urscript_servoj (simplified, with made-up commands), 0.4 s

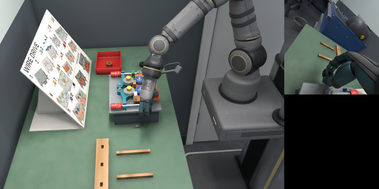R joints 55 17 68 120 24 32 -69, 432 146 914, 0 0 -100, 49 87 0, 22, tips 13 22 104, 20 56 105, 5 57 105. Torso joints 484. Base. Camera 507 832 1583, -6 -75 -66, -100 8 0
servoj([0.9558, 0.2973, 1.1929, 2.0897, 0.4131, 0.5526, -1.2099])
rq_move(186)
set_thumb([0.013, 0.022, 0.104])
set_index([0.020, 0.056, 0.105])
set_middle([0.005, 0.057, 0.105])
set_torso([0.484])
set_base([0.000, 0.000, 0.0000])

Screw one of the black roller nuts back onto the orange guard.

servoj([0.7886, 0.7319, 1.1330, 1.4492, -0.0263, 1.5083, -1.8125])
rq_move(233)
set_thumb([0.014, 0.038, 0.100])
set_index([0.019, 0.047, 0.103])
set_middle([0.005, 0.050, 0.103])
set_base([0.000, 0.000, 0.0002])
